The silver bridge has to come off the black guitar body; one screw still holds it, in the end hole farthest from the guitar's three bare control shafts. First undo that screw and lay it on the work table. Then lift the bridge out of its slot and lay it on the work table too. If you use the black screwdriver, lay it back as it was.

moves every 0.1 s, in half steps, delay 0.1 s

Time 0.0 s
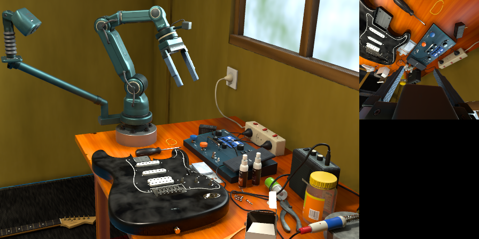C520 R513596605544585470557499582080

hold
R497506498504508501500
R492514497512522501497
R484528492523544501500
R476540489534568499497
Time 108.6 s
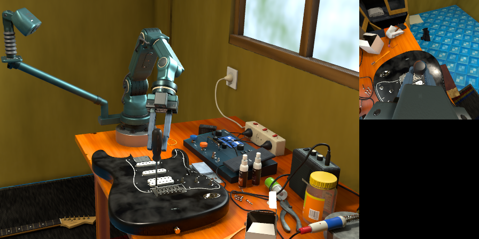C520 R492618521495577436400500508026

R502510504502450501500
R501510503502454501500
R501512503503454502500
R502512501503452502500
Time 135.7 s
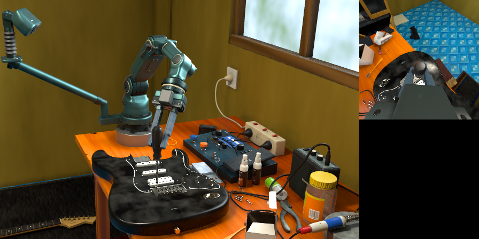C520 R491615520473577442409500542024

hold
R499500502500516500500
hold
hold
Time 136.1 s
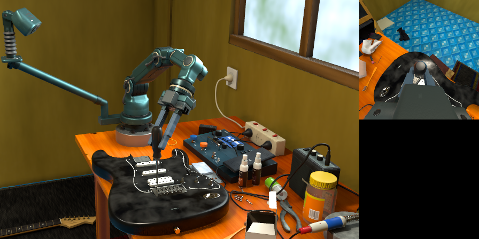C520 R491615520463577448419500559024

R500500500
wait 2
R500500500499500502500
R499502502
hold
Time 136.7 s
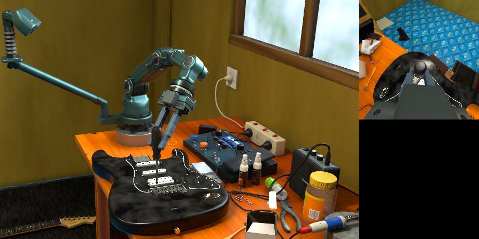C520 R491616521462577448419500559024

R499504502
R499510502
R498516499500498500500
R501514498500480500500
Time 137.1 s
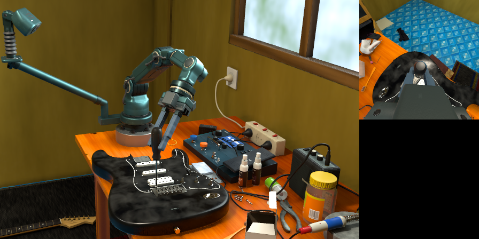C520 R491617521462576448419500559024

R503510499500458500500
R504510501500438500500
R504510501501424498500
R504512501501422498500
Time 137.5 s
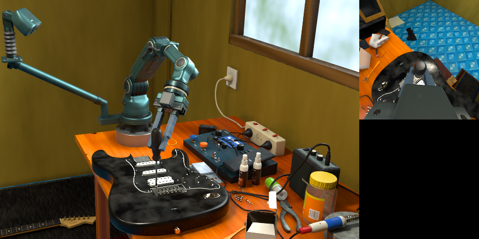C520 R491617520478576438406500534023

R504512501503424499500
R503512502502434501500
R503512502502442501500
R503512502502450501500
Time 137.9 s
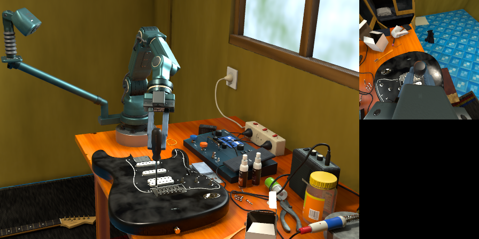C520 R492617520503575434400500495023

R502512501503454502500
R502512501503454502500
R503512502503454502500
R502512504503450502500
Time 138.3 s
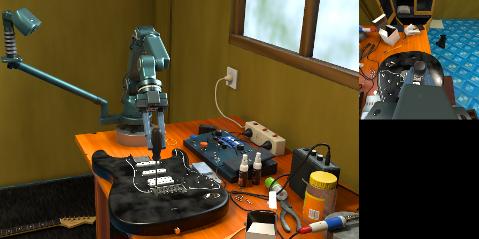C520 R492617520518576437404501473023

R502512504503444502500
R505512503502434501500
R504512505501426503500
R506510506501424503500
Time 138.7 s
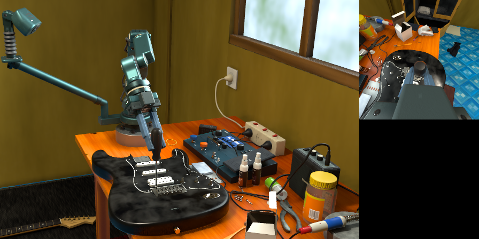C520 R493617520537576446416501445023

R504510505501426503500
R502508504501452503500
R501502503501486503500
R500496500501524503500
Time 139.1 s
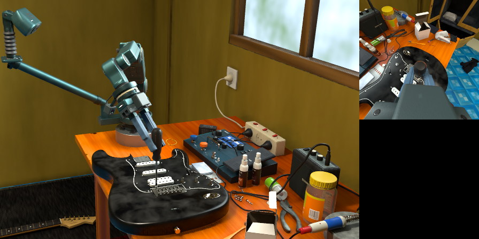C520 R493617521553575461440500420023

R498492499501552503500
R498490499501566503500
R496492499502568501500
R497496498500562500500
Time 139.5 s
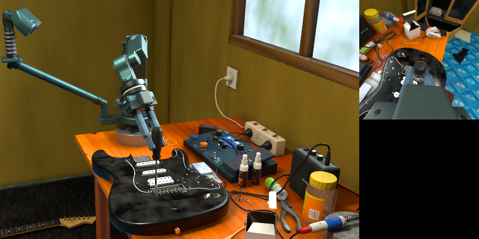C520 R493616521539576449421500439023

R497498498500556500500
R498498499500550500500
R498498499498546499500
R498498499498542499500
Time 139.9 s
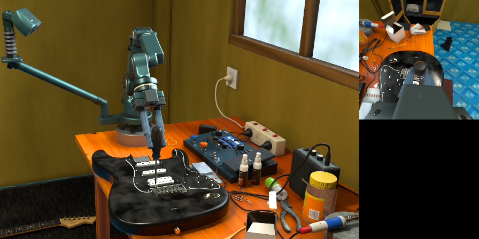C520 R492615520519577439405499470023

R498500499498540499500
R498498499500542500500
R498500499500544500500
R497500501500552500500
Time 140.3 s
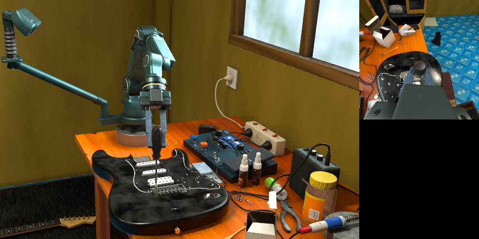C520 R492615520506576436401499490023

R497500501498558499500
R496498499498568499500
R496498499498574499500
R496498499498574499500
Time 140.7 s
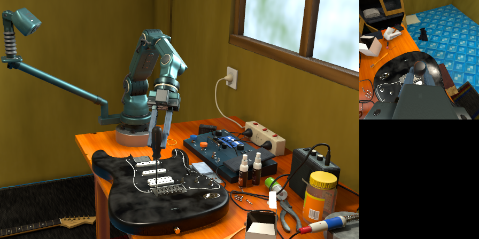C520 R491615520481577438404499528023

R497500501498568499500
R496500502498552499500
R498502503500532500500
hold
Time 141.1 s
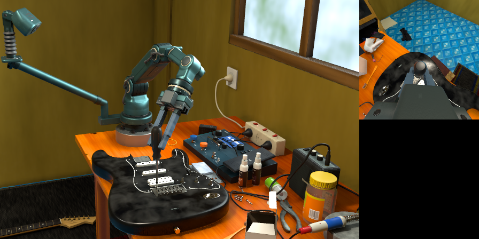C520 R491615521463576447418500558023

hold
hold
hold
R500500500497500501500
R499500502496500502500
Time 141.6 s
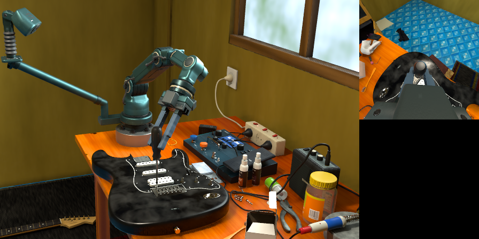C520 R491616521462576448419500559023

hold
R500502500
R500508500
R500516500
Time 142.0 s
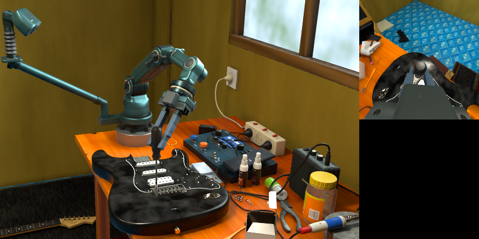C520 R491616521461575447419500559023

hold
R500512500
hold
hold
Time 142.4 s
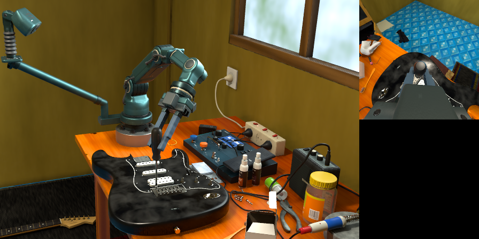C520 R491617521461575446419500559023

hold
R501510498503478499500
R502510497503456499500
R504510498501436498500
R504510501500426500500
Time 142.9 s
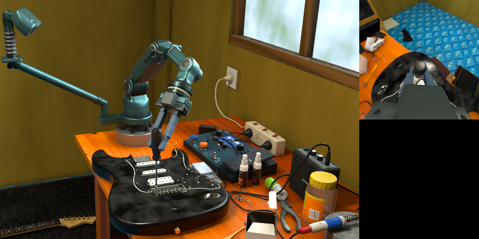C520 R491617521471575440410500543023

R504510501500424500500
R504512501502426501500
R503512502503436499500
R503512502503446499500
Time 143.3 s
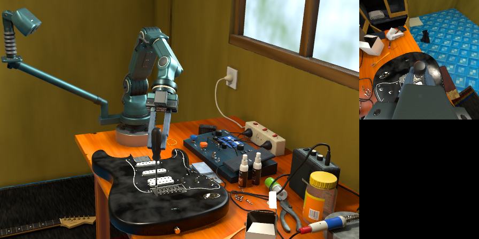C520 R492616520498575433400500504023

R502512501502454501500
R502512501503458502500
R502512501503458502500
R502512501503458502500
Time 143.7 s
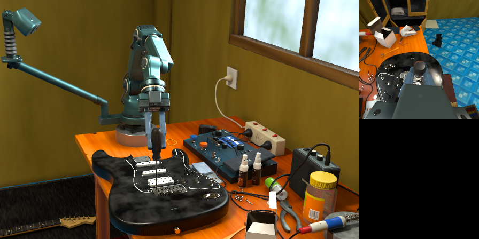C520 R492616520512574434402500482023

R501512503503456502500
R502512504503454502500
R502512504501446503500
R505512503501438503500
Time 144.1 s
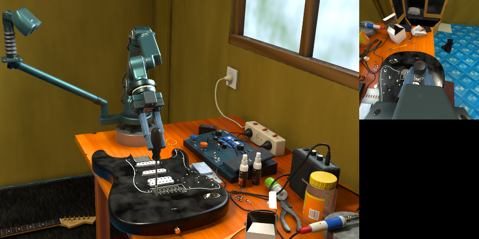C520 R492616520528575439409501459023

R505512503501430503500
R505510503501424503500
R504510505501428503500
R502510504501438503500
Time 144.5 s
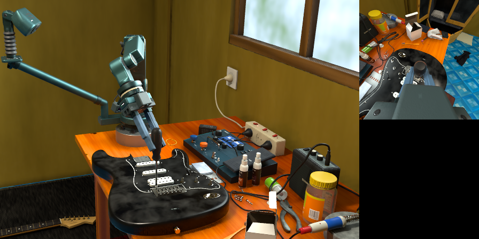C520 R493616521548575454430501429023

R501506503501466503500
R502502501501498503500
R501496498501532503500
R499492497501556503500
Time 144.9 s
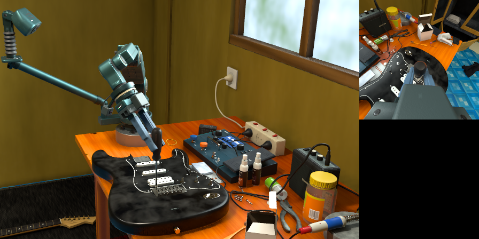C520 R493616521553575460440500420023

R497490498501570503500
R496492499500572500500
R496496499500566500500
R497498498498560499500
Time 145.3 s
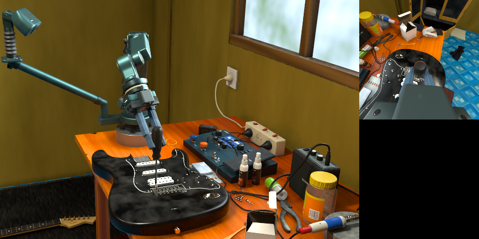C520 R493615521536576445416500445023

R497498498498552499500
R498498499498546499500
R498498499500542500500
R498498499500540500500
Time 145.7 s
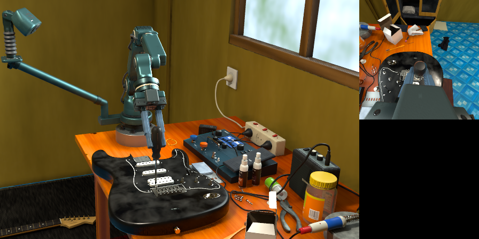C520 R492615520518575437404499472023

R498498499500542500500
R497500501498544499500
R497500501498552499500
R497500501498560499500
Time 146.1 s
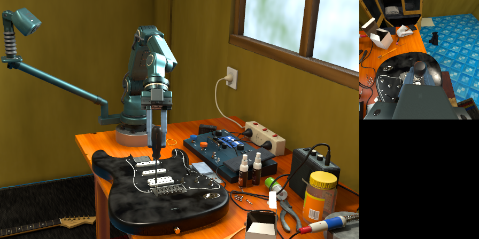C520 R492615520503576434400499495023

R496498499498570499500
R496498499498576499500
R496498499498574499500
R494500501498570499500
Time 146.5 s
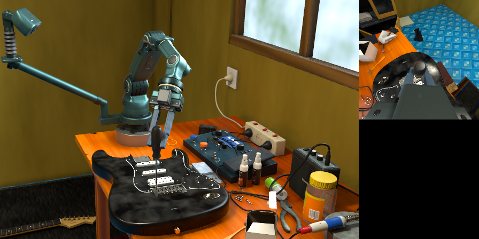C520 R491615520474575439408500538023

R496500502498552499500
R498502503500532500500
hold
hold
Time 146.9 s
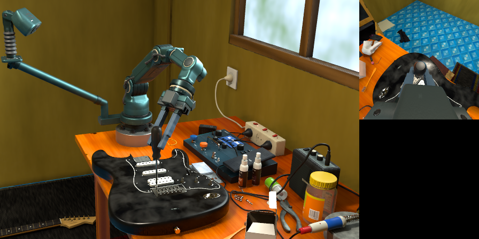C520 R491615521461575446419500558023

hold
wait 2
R500502500499500502500
R500508500
R500516500497496501500
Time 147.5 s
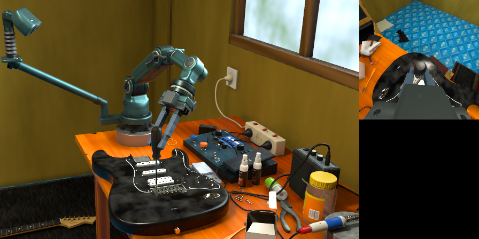C520 R491616521461575447419500559023

R500514500498478499500
R503510499500458500500
R504510501500440500500
R504510501502428501500
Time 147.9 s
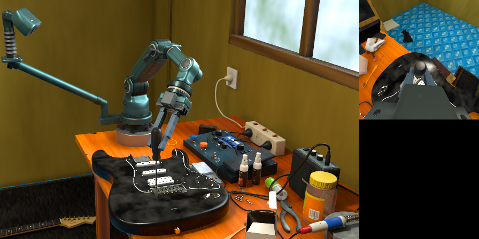C520 R491616521471574440410500544023

R504512501503424499500
R503512502503426499500
R503512502503434499500
R503512502502444501500
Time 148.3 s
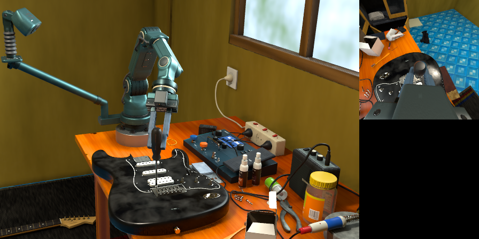C520 R492616520494574433400500509023

R503512502503454502500
R501512503503458502500
R501512503503460502500
R501512503503460502500
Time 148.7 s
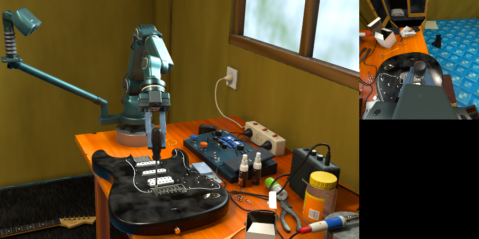C520 R492616520514574434402500480023

R501512503503458502500
R501512503503454502500
R502512504503448502500
R502512504502440504500
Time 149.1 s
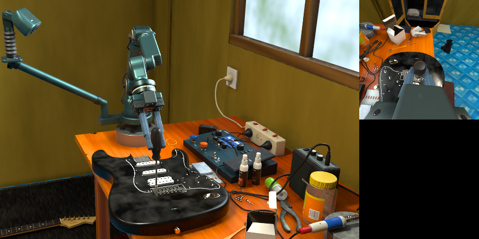C520 R492616520530574439410501457023

R505512503502430504500
R504512505502424504500
R504510505501426503500
R502510504501434503500
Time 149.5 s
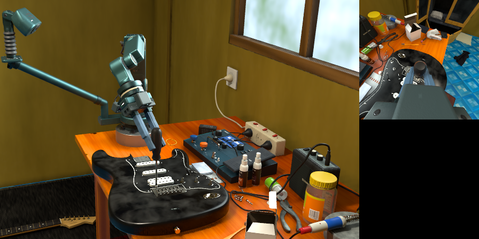C520 R493616521550574455433501426023

R502506504501462503500
R502502501501494503500
R500496500501530503500
R499492497501556503500
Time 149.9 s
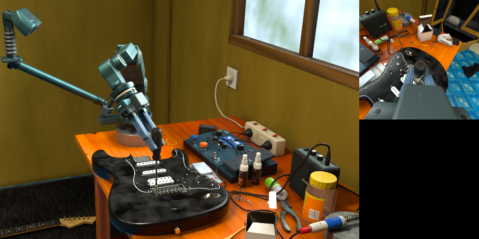C520 R493616521555574462443500418023

R497490498501570503500
R496492499502574501500
R496496499500568500500
R497498498498560499500
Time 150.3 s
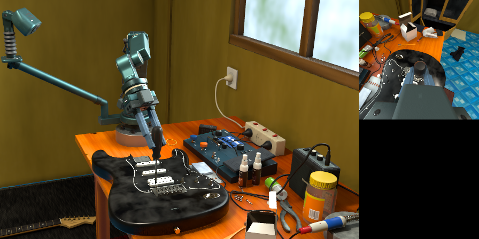C520 R493615521533575443414500449023

R497498498498550499500
R498498499498544499500
R498498499500542500500
R498498499500540500500
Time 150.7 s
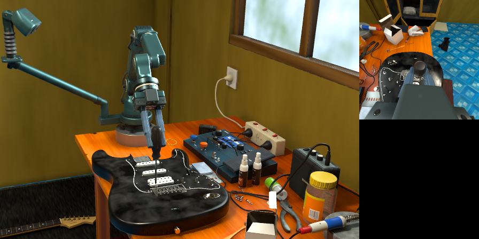C520 R492615520517575436404500474023

R498500499500540500500
R497500501498542499500
R497500501498550499500
R497500501498558499500
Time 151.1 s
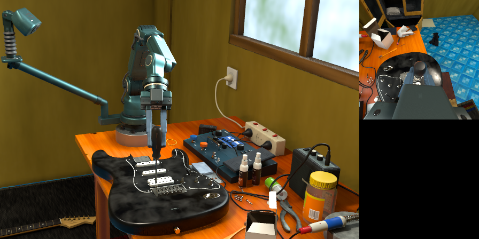C520 R492615520501575434400500497023

R496498499498570499500
R494496498498576499500
R494498498498576499500
R494498501498572499500
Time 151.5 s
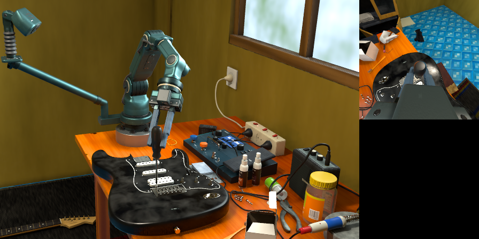C520 R491615520479575437405500532023

R498502503498556499500
R498502503500534500500
hold
hold
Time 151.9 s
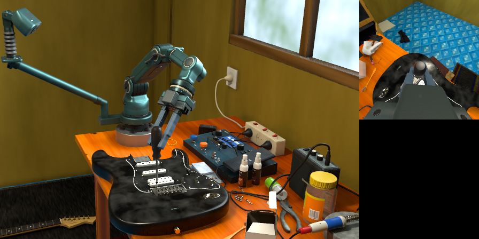C520 R491615521461575446419500558023

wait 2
R500500500499500502500
R500502500
R501508503
R502516501499498502500
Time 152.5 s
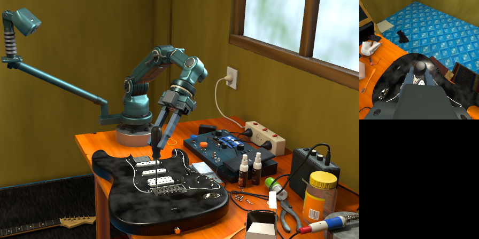C520 R491615521460574446419500559023

R503514499500480500500
R503510499500458500500
R504510501501438498500
R504510501501426498500
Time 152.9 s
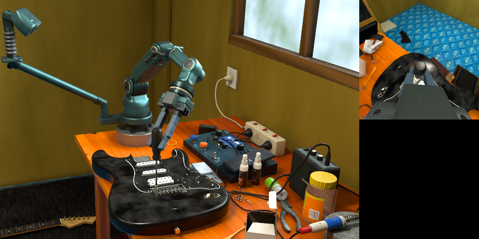C520 R491616521465574442414500552023

R505512503503424499500
R505512503503426499500
R503512502503434499500
R502512504503444499500
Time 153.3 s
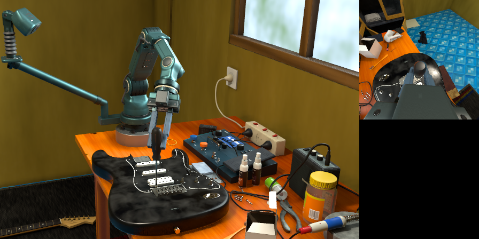C520 R492616520494573432400500508023

R502512504503454499500
R502512504503460502500
R501512503503462502500
R501512503503462502500
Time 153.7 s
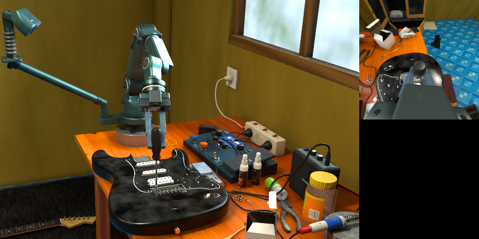C520 R492616521511573432401500485023

R501512503503458502500
R502512504503456502500
R503512502504448505500
R503512502502440504500
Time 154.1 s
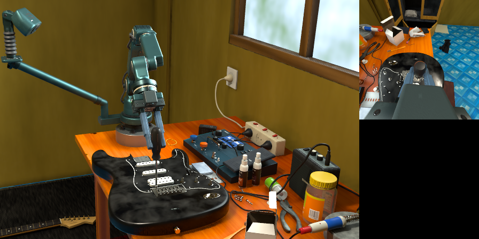C520 R492616521525573436407501464023

R504512505502430504500
R504512505501424503500
R504510505501426503500
R502510504501434503500
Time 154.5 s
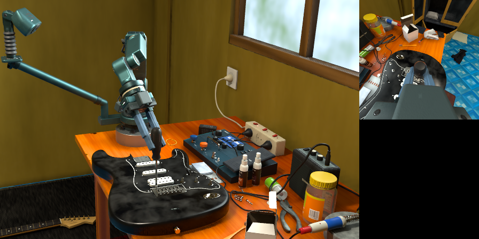C520 R493616521548573451428501430023

R502506504501460503500
R502502501501494503500
R501496498501530503500
R499492497501556503500
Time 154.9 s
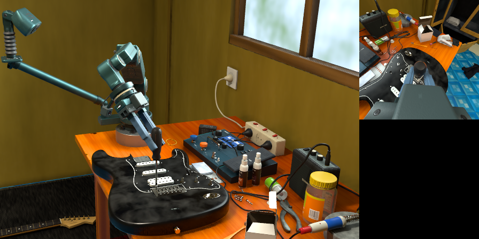C520 R493616521557573462444500417023

R497490498501568503500
R494492498502572501500
R496496499500568500500
R497498498500560500500
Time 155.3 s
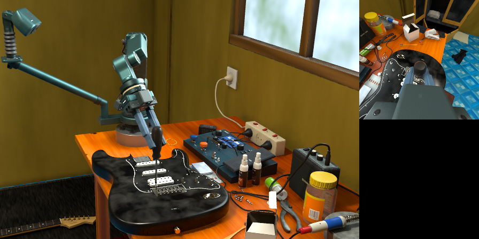C520 R493615521539574446420500441023

R498498499498552499500
R498498499498544499500
R498498499498540499500
R498498499498538499500
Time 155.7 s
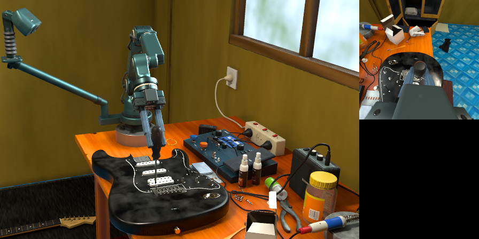C520 R492615520521574436405499469023

R498498499500540500500
R498498499500542500500
R498500499500550500500
R496500499498558499500
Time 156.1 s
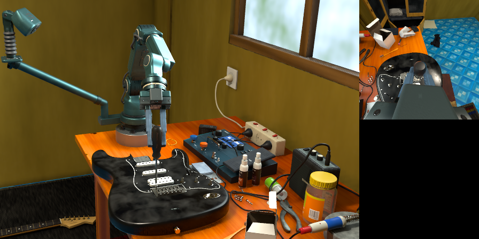C520 R492615520506574433400499490023

R496498499498568499500
R493496500497576498500
R494498501498578499500
R494500501498574499500
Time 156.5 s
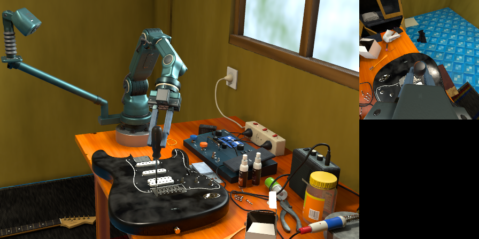C520 R491615520479574436405500531023

R498502503498556499500
R498502503500534500500
hold
hold
